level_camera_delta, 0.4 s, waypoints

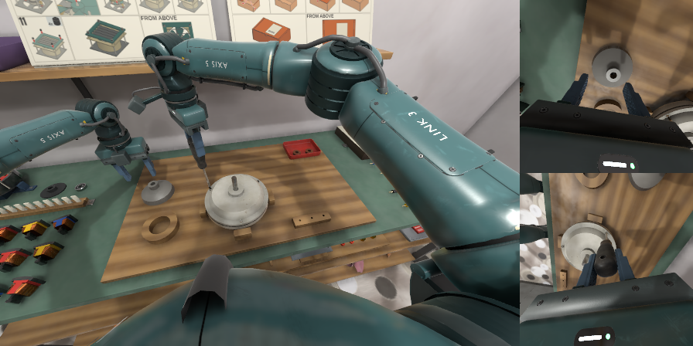R -168 275 376, 0 100 0, -64 0 77, 31. L -388 397 399, 0 100 1, 95 0 30, 64. Base. Camera 517, 0 70 71, 100 0 0

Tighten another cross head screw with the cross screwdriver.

R500491500500486500490 L500500500500500500500 B500500500
